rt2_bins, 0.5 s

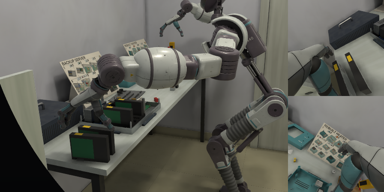R 591 -457 1094, 0 0 -100, 100 0 0, 119, tips 21 -28 143, 30 144 145, 6 145 145. L 448 995 910, 0 0 -100, -99 -13 0, 119, tips 22 33 141, 30 -149 141, 6 -149 142. Base. Camera -145 1830 1325, 38 -88 -29, -92 -39 -4

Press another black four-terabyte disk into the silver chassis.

0 128 128 128 128 128 128 0 128 128 128 128 128 128 128 128 128 128 128 101 129 127 131 0 128 128 128 128 128 128 128 128 128 128 128 128
